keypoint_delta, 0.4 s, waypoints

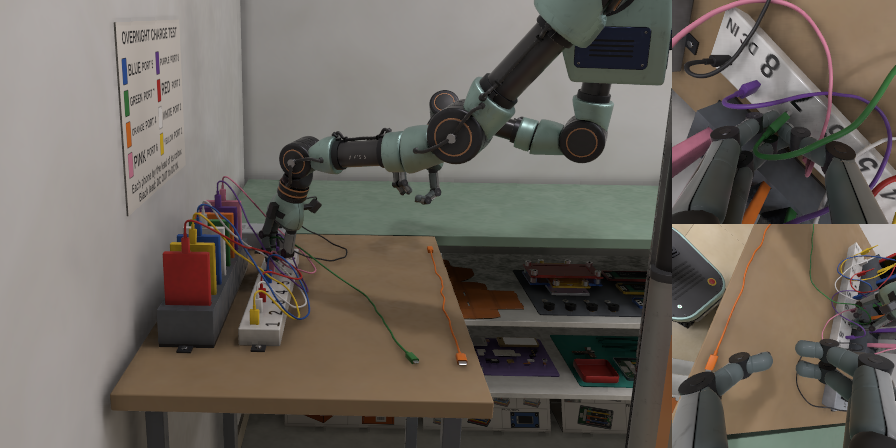R 172 399 1627, -35 78 -51, -78 -55 -30, 22, tips 0 -20 130, 12 19 131, -12 19 130. L -124 484 1454, -27 93 23, 57 35 -75, 0, tips 0 2 141, 12 -13 148, -12 5 142. Base. Camera 1398, 0 27 96, 100 -1 0

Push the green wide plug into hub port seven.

R499501500503503501496497499t500499500i500500500m500500500 L503516498508502494503500501t500480487i500531484m500515491 B499500500
